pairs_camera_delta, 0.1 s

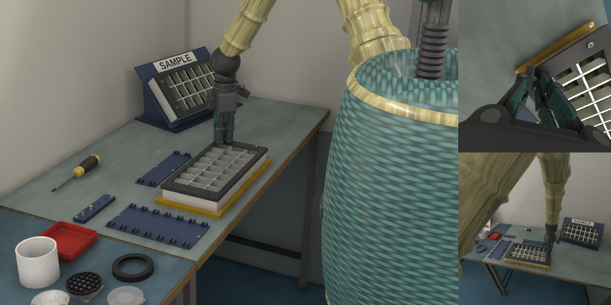R -17 -49 1821, -3 91 42, 27 41 -87, 14. Base. Camera 790, 2 -91 -42

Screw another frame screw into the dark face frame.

position x=+19 y=+0 z=+3 rotation rx=-0.4 ry=+0.1 rz=-0.1 grip=-1 | base forward=+0 left=+0 turn_left=+0.0
